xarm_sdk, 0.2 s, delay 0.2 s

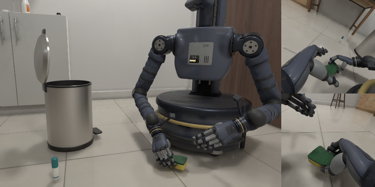R 400 -28 39, -4 54 -84, 95 28 14, 42, tips 15 12 124, 21 71 126, 4 68 126, -13 65 122, -28 65 109. L 378 82 176, -19 -84 -51, -98 22 1, 96, tips 15 12 123, 21 -106 124, 4 -106 125, -13 -107 122, -28 -104 102. Camera 1218 230 506, -87 -45 -19, -46 89 1
right.set_servo_cartesian([399.7, -28.0, 39.1, 170.6, -31.4, 111.6])
right.set_gripper_position(376)
right.move_thumb(15.4, 12.1, 124.3)
right.move_index(21.3, 71.3, 125.5)
right.move_middle(3.7, 67.7, 125.7)
right.move_ring(-12.7, 65.1, 122.0)
right.move_little(-27.7, 64.6, 109.4)
left.set_servo_cartesian([378.0, 81.6, 176.3, 178.5, -59.6, -101.2])
left.set_gripper_position(850)
left.move_thumb(15.0, 12.0, 123.1)
left.move_index(21.1, -105.7, 124.2)
left.move_middle(4.0, -106.2, 125.3)
left.move_ring(-12.6, -106.9, 121.5)
left.move_little(-28.1, -104.4, 102.2)

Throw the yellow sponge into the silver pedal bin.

right.set_servo_cartesian([409.5, -60.8, 120.4, 173.1, -32.9, 107.3])
right.set_gripper_position(249)
right.move_thumb(15.4, 18.7, 124.2)
right.move_index(21.3, 68.5, 124.7)
right.move_middle(3.8, 65.0, 124.8)
right.move_ring(-12.4, 63.2, 121.4)
right.move_little(-27.6, 64.3, 109.3)
left.set_servo_cartesian([378.0, 81.6, 176.4, 178.6, -59.6, -101.2])
